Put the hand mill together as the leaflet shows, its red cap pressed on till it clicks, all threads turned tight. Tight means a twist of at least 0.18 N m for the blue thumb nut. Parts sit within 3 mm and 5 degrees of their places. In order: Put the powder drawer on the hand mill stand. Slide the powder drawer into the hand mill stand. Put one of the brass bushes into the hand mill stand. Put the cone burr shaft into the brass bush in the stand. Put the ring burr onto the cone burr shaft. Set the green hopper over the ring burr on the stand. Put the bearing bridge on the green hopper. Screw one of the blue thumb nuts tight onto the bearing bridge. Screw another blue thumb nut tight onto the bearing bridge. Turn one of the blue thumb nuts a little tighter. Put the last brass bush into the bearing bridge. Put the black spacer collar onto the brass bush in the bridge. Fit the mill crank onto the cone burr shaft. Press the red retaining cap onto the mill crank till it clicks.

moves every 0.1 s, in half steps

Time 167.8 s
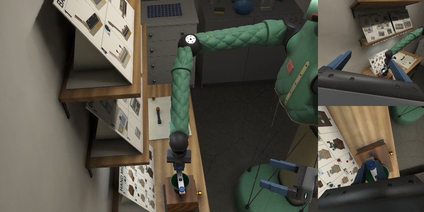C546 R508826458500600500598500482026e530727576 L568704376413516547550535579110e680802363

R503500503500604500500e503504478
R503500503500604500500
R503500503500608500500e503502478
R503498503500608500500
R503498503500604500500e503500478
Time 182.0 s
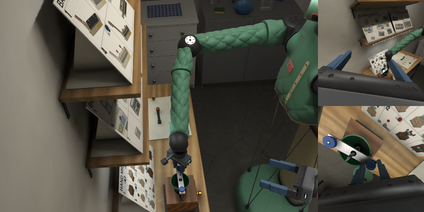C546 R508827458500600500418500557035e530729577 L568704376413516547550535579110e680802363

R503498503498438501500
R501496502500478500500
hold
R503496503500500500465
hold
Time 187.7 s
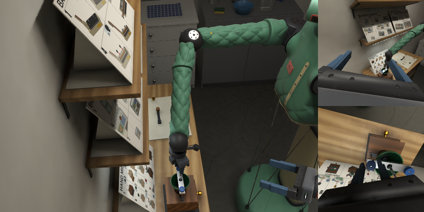C546 R508826459500600500554500416036e532716571 L568704376413516547550535579110e680802363

R501496502498390501500e498532494
R503498501500388500500
R503498503500388500500e499532492
R503496501500392500500
R501496502500392500500e501528489
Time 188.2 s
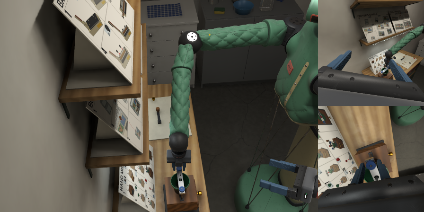C546 R508826458500600500600500505036e531721574 L568704376413516547550535579110e680802363

R501498504500392500500
R503496503498392501500e499528492
R503496503498390501500
R503496503500390500500e501522485
R503500503500392500500
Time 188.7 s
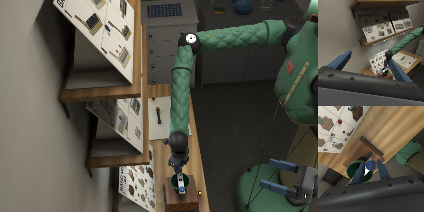C546 R508826459500600500547499588036e530725576 L568704376413516547550535579110e680802363

R503496501500390500500e502522487
R503498501500390500500
R501496502499388503500e501518485
R501498504498390501500
R503494503500390500500e501522489
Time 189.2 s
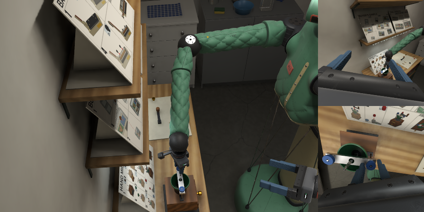C546 R508827458500600500448500585036e530728577 L568704375413516547550535579110e680802363

R503496503500390500500e503518489
R503498501500398500500
R503498501500436500500
hold
R501496504
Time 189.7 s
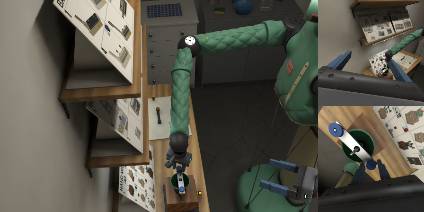C546 R508827458500600500409500541036e530730577 L568704376413516547550535579110e680802363

R501496504498500501464
hold
hold
hold
hold
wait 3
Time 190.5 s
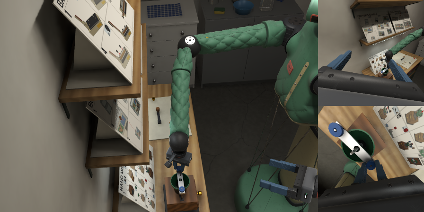C546 R508827458500600500409500541025e530730578 L568704376413516547550535579110e680802363

R503496501500546500500e503504476
R503496501500592500500
R503496503500608500500e502504479
R503496503500610500500e503500478
R503496503500610500500
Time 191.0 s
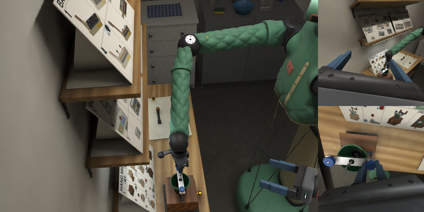C546 R508827458500600500471500596024e530727577 L568704376413516547550535579110e680802363

R503496503500610500500e503502478
R503496503500610500500
R503496503500608500500e504498480
R503496503500608500500
R503496503500608500500e503502478
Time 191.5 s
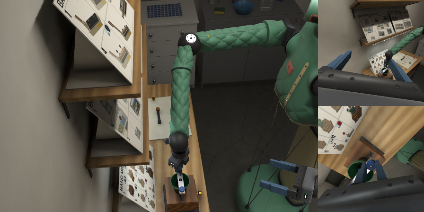C546 R508827458500600500568500573024e530725576 L568704376413516547550535579110e680802362

R503496503500610500500e504496473
R503496503500608500500
R503496503500610500500e504500473
R503496503500610500500
R503496503500610500500e504498473
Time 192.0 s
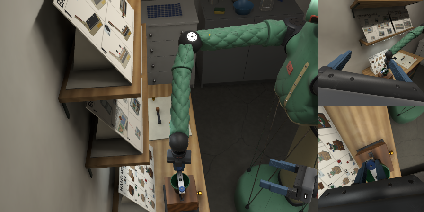C546 R508827458500600500598500479024e531721574 L568704376413516547550535579110e680802362

R503496503500610500500
R503496503500610500500e504500473
R503496503500610500500e506492473
R503496503500610500500
R503496503500612500500e505498477
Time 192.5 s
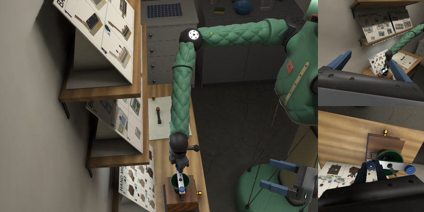C546 R508827458500600500532500405024e532715571 L568704375413516547550535579110e680802363

R503496503500610500500e507494475
R503496503500610500500e507492470
R503496503500610500500e508490472
R503496503500612500500e508492472
R503496503500612500500e509490470
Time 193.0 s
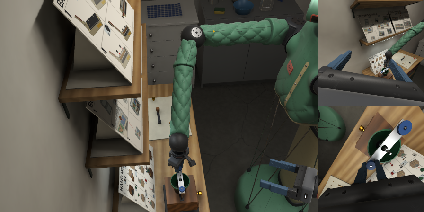C546 R508827458500600500434500425024e533709567 L568704376413516547550535579110e680802363

R503496503500610500500e511488467
R503496503500610500500
R503496503500602500500e511488463
R503494503500562500500
R503494503500524500500
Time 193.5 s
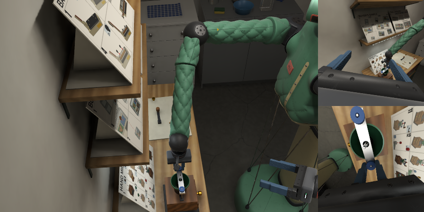C546 R508827458500600500400500495024e536701562 L568704375413516547550535579110e680802363

hold
hold
R503494503500498500511
hold
hold
hold
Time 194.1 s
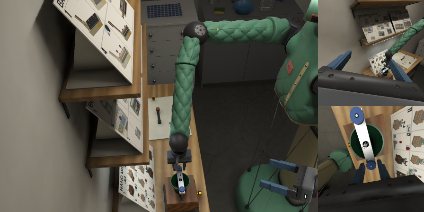C546 R508826458500600500400500495035e536701562 L568704376413516547550535579110e680802363

R501498504500492500500
R501498502500454500500
R501498502500414500500e491544505
R501498504500394500500
R503496503498390501500e490544503
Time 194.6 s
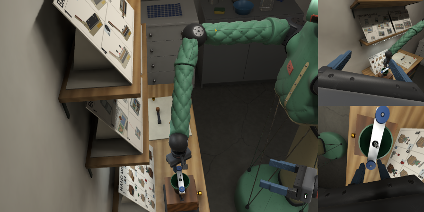C546 R508826458500600500417500444035e534706566 L568704376413516547550535579110e680802363

R503496503498390501500
R503496501500390500500
R503500503500392500500e494546496
R501496502500390500500
R501496502500392500500e497538497
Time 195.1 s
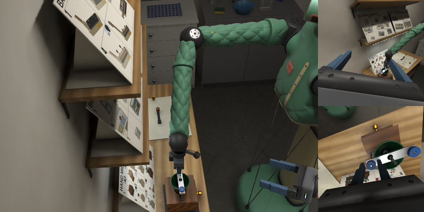C546 R508826458501600500506500400035e532713570 L568704376413516547550535579110e680802363

R503498503500390500500
R503496503498390501500e498532492
R503496503498390501500
R503496503500390500500e499532490
R503498503500388500500
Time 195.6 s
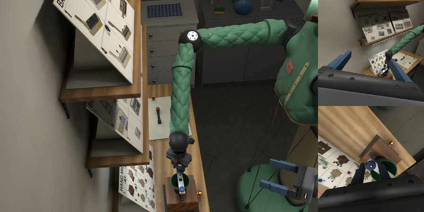C546 R508827459501600500589499454035e531719573 L568704376413516547550535579110e680802363

R500496500500388500500e500532487
R501500504501390502500
R503496501499394503500e501524489
R503496503500392500500
R503496503500390500500e501524489
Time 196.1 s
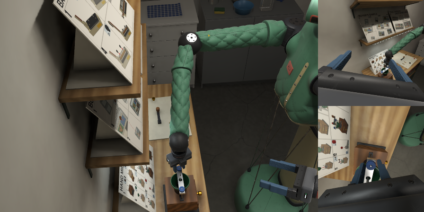C546 R508827458500600500584500554035e530724575 L568704376413516547550535579110e680802362

R501496504500390500500
R503496501500392500500e501526485
R503500501500390500500e502524487
R503496501500390500500
R503496503500390500500e501522491
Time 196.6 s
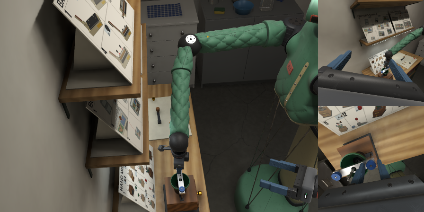C546 R508826458500600501496499600035e530727576 L568704376413516547550535579110e680802362

R503498503500392500500e502520487
R501496502498390501500
R503498503498392501500e501520491
R501498504500400500500
R501496502500434500500
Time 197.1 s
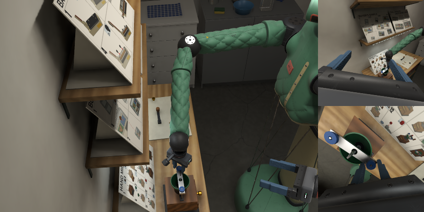C546 R508826458500600500413500550035e530729577 L568704376413516547550535579110e680802363

R503498503
hold
R503496501500500500465
R503496501
hold
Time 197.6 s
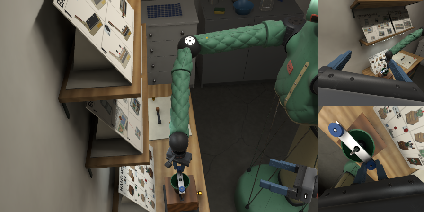C546 R508827458500600500409500541026e530730577 L568704376413516547550535579110e680802363

hold
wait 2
R503496503500544500500e503502484
R503496503500588500500
R503496503500602500500e502502480
R503496503500604500500
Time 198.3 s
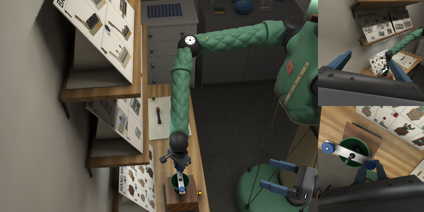C546 R508827458500600500440500580026e530728577 L568704376413516547550535579110e680802363

R503496503500606500500e505502482
R503496503500604500500
R503496503500602500500e503502478
R503496503500602500500
R503496503500602500500e503504476
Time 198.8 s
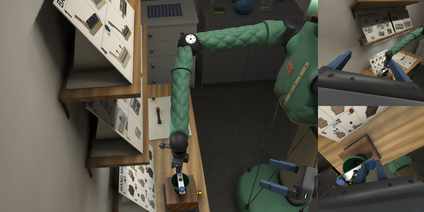C546 R508827458500600500534500594026e530726576 L568704376413516547550535579110e680802362

R503496503500604500500
R503496503500606500500e504496473
R503496503500606500500
R503496503500606500500
R503494503500602500500e503500478
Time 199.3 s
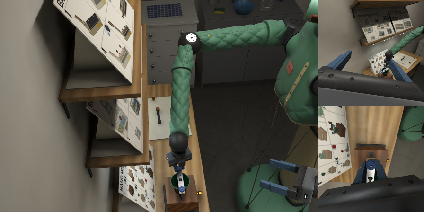C546 R508827458500600500597500523026e530723575 L568704375413516547550535579110e680802363

R503494503500604500500
R503494503500606500500e504498473
R503496503500606500500e505498475
R503496503500606500500e505496475
R503496503500604500500e505498475
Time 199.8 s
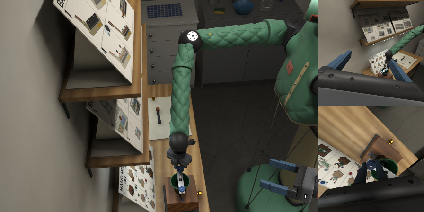C546 R508827458500600500574500433025e531718573 L568704376413516547550535579110e680802363

R503496503500606500500e506492473
R501496502500608500500
R501496502500598500500e505500477
R501496502500562500500
R503496503500522500500
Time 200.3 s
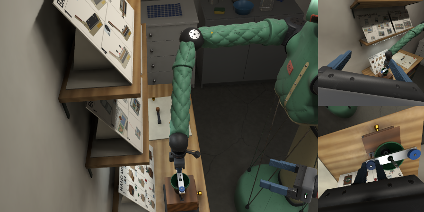C546 R508827458500600500499500400025e532714570 L568704376413516547550535579110e680802363

hold
hold
R501496504500540500500e504504480
R501496502500580500500
R501496502501594502500e508492472
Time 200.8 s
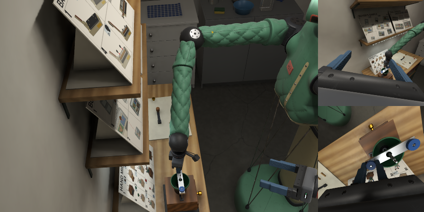C546 R508827458501600500469500405027e533712569 L568704376413516547550535579110e680802363

R503496501501588502500
R503494501500554500500
R503494503500520500500
hold
hold
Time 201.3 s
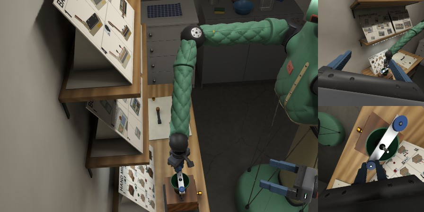C546 R508827458500600500433500426024e533709568 L568704375413516547550535579110e680802363

hold
hold
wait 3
R503494503500500500512
hold
hold
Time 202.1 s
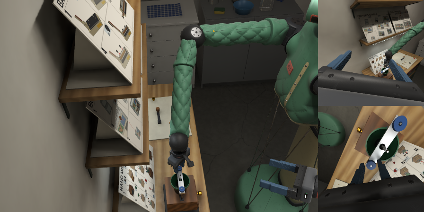C546 R508826459500600500433500426036e533709568 L568704376413516547550535579110e680802363

hold
R501498502500474500500e500522487
R501498502500430500500e498530492
R503496503498400501500
R503496503498392501500e494540502
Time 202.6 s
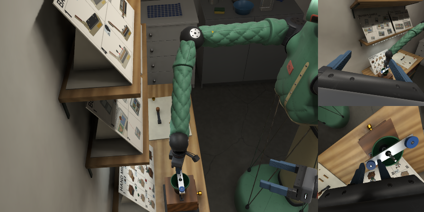C546 R509826459500600500482500402036e532712570 L568704375413516547550535579110e680802363

R501498504500392500500
R503496501500390500500e498536492
R501496504500390500500
R503496501500390500500e498536494
R503500503500390500500
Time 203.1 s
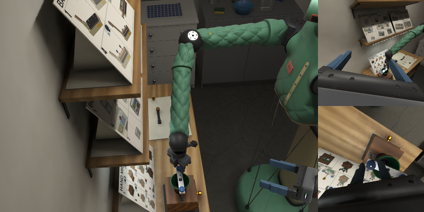C546 R509826458501600500575500434036e531718573 L568704376413516547550535579110e680802363

R501496502501388502500e500530494
R501486504500414500500
R503468503500460500500e502500493
R503452497500486500500e504488486
R505438484500484500500e507482475
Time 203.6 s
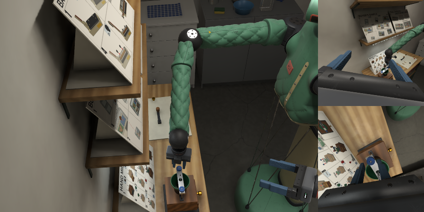C546 R508819458500600500598500481036e531717575 L568704376413516547550535579110e680802363

R506446458500478500500e510496453
R507468429500472500500e515518424
R508494407500470500500e521540397
R507514403500470500500e528552390
R507526418499470503500e528552405
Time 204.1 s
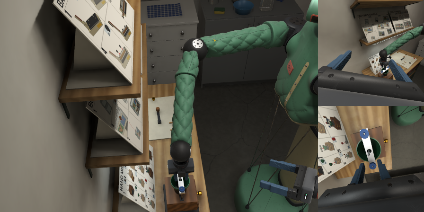C546 R510816436501600501600499508036e535720557 L568704375413516547550535580110e680802363

R508540451499474503500e522554432
R506544479498484501500e516552451
R503540497498494501500
R501524502
R501512504
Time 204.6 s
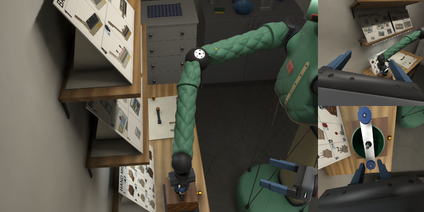C546 R510826431500600500598500519036e537728549 L568704376413516547550535579110e680802363

hold
hold
R503496501500500500464
hold
hold
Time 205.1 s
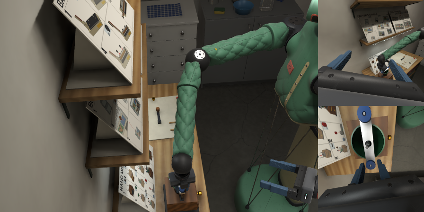C546 R510826430500600500598500519026e538729549 L568704375413516547550535580110e680802363

hold
hold
hold
R504496505500524500500
R504496505500566500500e509508476 Le497500499
R504496505500598500500
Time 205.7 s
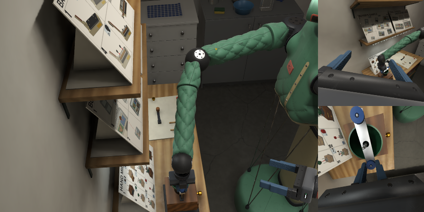C546 R510826430500600500600500497025e538728549 L568704376413516547550535579110e680802363

R504496505502610499500e512502471 Le497502499
R503496503502612499500
R503496501500612500500e511504469
R501496502499610503500
R501496504501608502500e512498471
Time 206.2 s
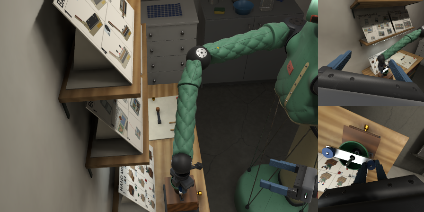C546 R510826431500600500550500413025e538724547 L568704376413516547550535579110e680802362

R501496504500610500500
R501496502500610500500e513498469
R501496504500610500500
R501496504501610502500e514496470
R501496504501586502500
